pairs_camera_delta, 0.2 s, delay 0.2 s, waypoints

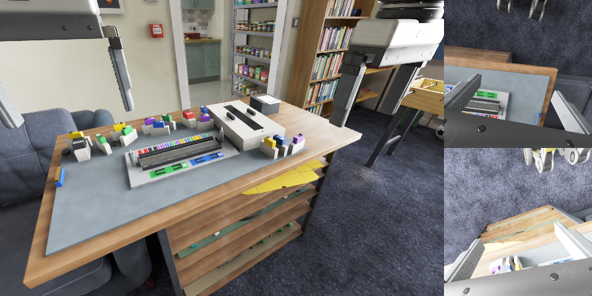R 226 -58 309, 0 84 55, -92 22 -34, 110. L -180 -50 239, 0 84 55, -92 22 -34, 110. Base. Head -24 33. Camera 421, 0 -84 -55

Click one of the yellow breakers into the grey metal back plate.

R: position x=-1 y=+0 z=-1 rotation rx=+0.0 ry=+0.0 rz=-0.1 | L: position x=-1 y=+0 z=+0 rotation rx=+0.1 ry=+0.0 rz=+0.0 | base forward=+0 left=+0 turn_left=-11.4
